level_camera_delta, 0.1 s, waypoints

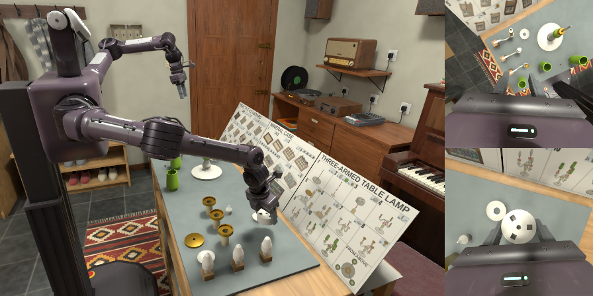R 168 628 798, 26 94 22, 65 -1 -76, 67. L -205 343 1445, 21 98 -4, -18 0 -98, 42. Base. Camera 714, 1 41 91, 100 -1 0

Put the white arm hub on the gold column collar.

R471468561500496501490 L500500500 B500501500
